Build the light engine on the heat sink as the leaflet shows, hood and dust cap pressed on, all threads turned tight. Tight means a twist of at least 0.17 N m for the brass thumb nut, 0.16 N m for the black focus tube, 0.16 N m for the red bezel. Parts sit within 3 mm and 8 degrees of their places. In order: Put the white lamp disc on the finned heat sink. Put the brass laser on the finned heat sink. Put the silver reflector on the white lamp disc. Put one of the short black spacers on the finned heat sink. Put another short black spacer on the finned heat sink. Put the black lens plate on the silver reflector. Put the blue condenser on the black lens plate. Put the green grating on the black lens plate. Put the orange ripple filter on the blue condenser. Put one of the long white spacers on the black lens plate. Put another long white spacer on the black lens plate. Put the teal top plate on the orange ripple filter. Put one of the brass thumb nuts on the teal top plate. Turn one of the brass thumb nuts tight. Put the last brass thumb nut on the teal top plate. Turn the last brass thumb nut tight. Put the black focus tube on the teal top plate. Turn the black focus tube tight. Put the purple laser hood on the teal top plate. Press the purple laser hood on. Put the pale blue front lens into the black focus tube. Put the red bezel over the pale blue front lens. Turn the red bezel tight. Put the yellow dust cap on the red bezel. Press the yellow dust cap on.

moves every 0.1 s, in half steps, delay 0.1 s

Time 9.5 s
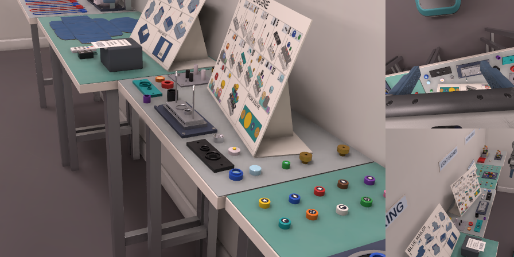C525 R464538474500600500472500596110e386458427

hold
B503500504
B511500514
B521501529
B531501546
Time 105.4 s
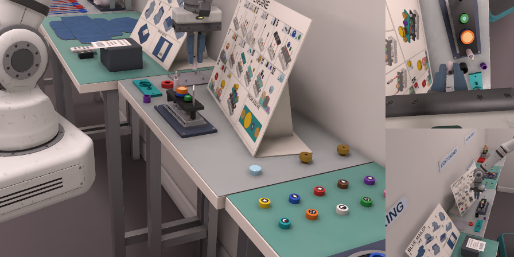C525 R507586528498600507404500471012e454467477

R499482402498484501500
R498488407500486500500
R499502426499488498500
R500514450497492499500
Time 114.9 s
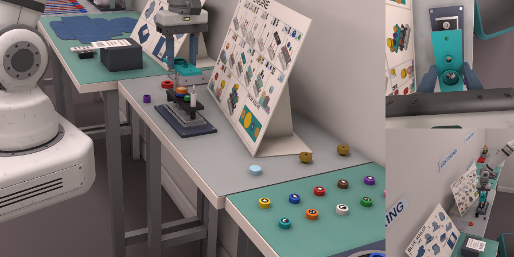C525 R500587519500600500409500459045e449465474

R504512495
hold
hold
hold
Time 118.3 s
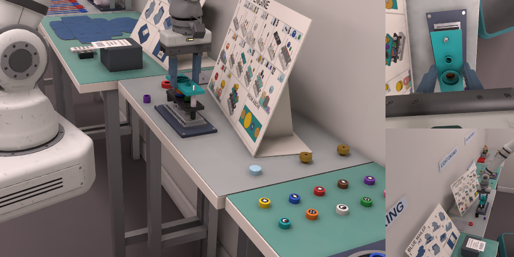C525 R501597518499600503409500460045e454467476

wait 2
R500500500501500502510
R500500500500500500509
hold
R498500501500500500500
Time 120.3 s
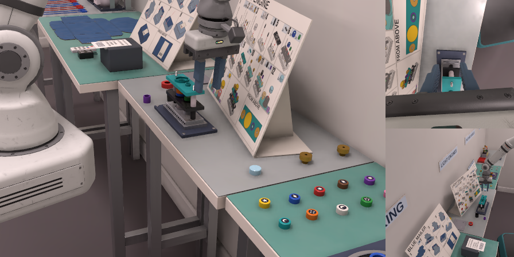C525 R516591488492599510417499445036e459466461

R553510411505486504500
R555510413505484504500
R558512415505484504500
R563516422504484502500
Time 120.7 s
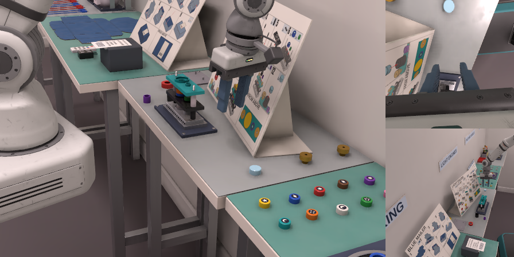C525 R528593469488598514424500435036e470470454

R570520436502482503500
R578522455502482503500
R587526482500480500500
R589530510498476497500
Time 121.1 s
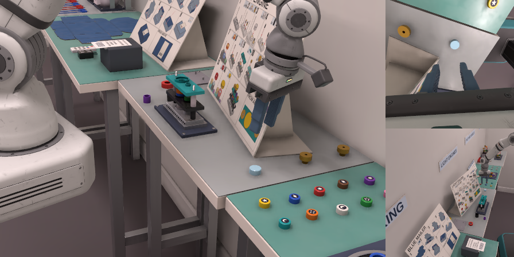C525 R544597456483597515433500426036e485479449

R586536534496474493500
R578540544493474490500
R557542541493480490500
R537538533496488493500
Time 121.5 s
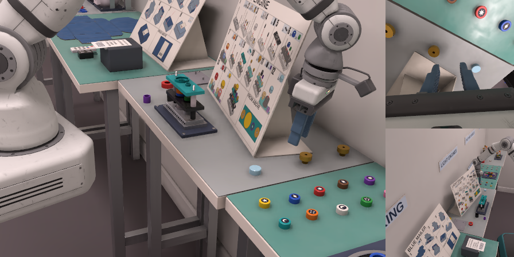C525 R561606463486599508448500414036e497491455

R518526517499494496500
R506514506501498497500
hold
hold
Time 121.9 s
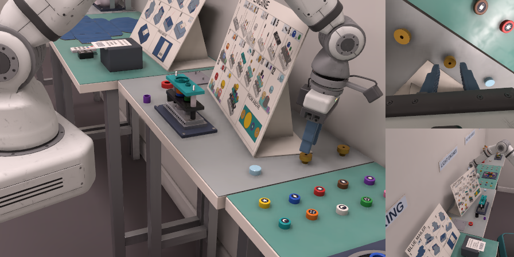C525 R565611466488599507452500412036e499493457

hold
R499514498
R497526499
R500530500
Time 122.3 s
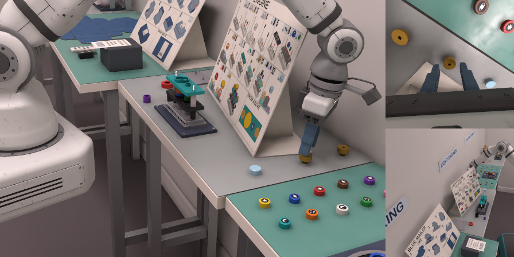C525 R564614466487599507452500412036e500495457

R500522500
R500512500
hold
hold
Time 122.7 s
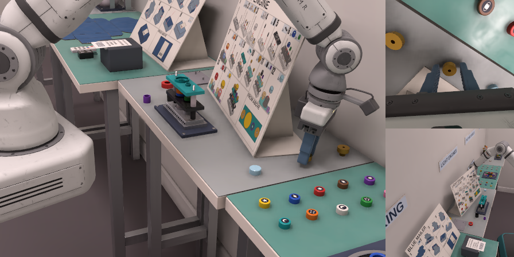C525 R564617466488599507452500412036e502496457

R500500500500500500484
hold
hold
hold
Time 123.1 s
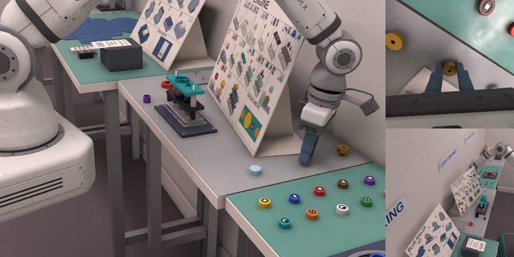C525 R565617466487599507452500412024e502497457

R500498500500500500493
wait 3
R493482493
R484464484501500502500
R464452469502498503500
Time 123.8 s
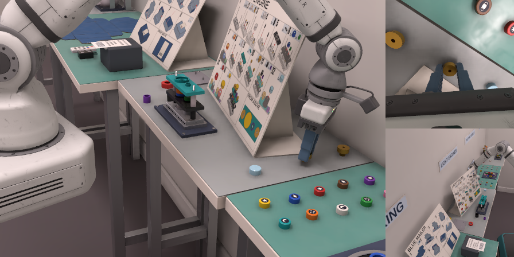C525 R563613464487599507452500412024e500494456

R446450452502498506500
R431448448502498506500
R422452456502494506500
R418456483499490503500
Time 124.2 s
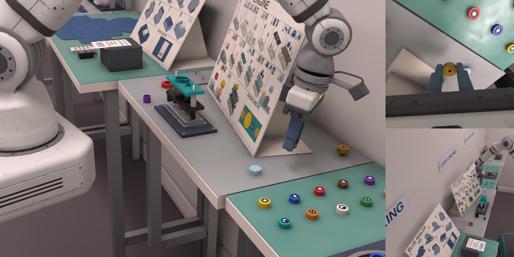C525 R549602454484598509454500411024e489482450

R419460509499486498500
R422462538497484495500
R425466560497480495500
R432470575498478497500
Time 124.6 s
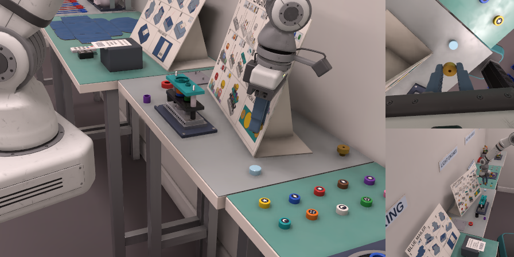C525 R532594462486599505465499406024e473471454

R439472582501476497500
R446474585502476499500
R447476586500474500500
R449476590501474502500
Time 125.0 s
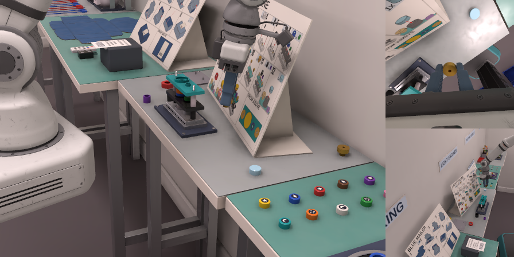C525 R520589480487599501483499401024e461466461

R449478592501474502500
R451482588501474502500
R455488583501476502500
R465502567501480502500
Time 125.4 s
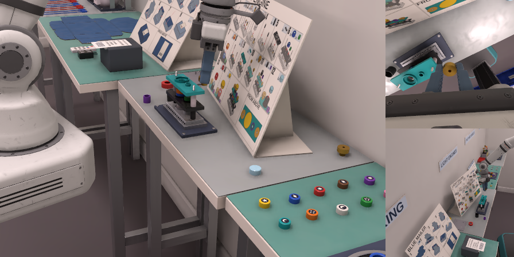C525 R509585499486599499503499400024e455465467

R476514547501486502500
R490516524
R497510507
hold
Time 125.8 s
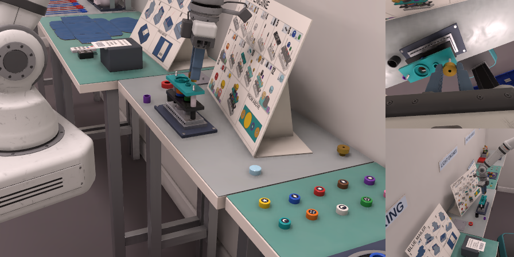C525 R506587505486599498509499400024e456466470

R502502499
hold
hold
hold
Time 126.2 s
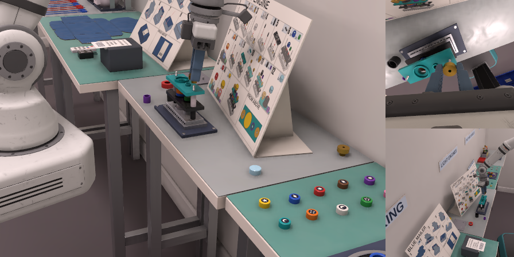C525 R506588505486599498509499400024e456466470

R499504498
R499508498
R500510500
R500510500
R500510500
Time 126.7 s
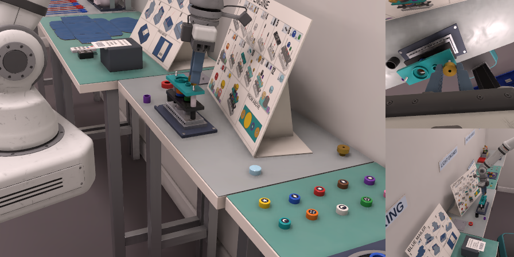C525 R506590505486599498509499400024e457467471

R500510500
R500508500
R500508500
hold
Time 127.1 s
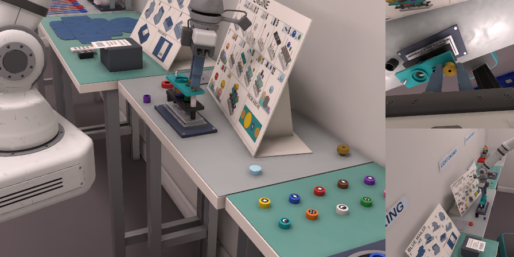C525 R506592505486599498509499400024e458467472

R500500500
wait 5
R499500498500500500510
R499500498500500500508
hold
